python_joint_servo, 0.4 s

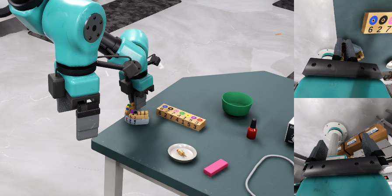R joints -6 22 121 -30 43 29, 520 -275 272, 0 0 -100, 0 -100 0, 94. L joints -10 79 50 -31 50 45, 852 103 35, 15 5 -99, 28 -96 0, 11. Camera 248 -1014 757, 43 76 -49, 88 -46 6
right.servo_j([-0.103, 0.388, 2.117, -0.526, 0.746, 0.513])
right.gripper.move(0.094)
left.servo_j([-0.171, 1.379, 0.867, -0.549, 0.879, 0.781])
left.gripper.move(0.011)

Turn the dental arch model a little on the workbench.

left.servo_j([-0.177, 1.363, 0.910, -0.544, 0.847, 0.689])
left.gripper.move(0.007)
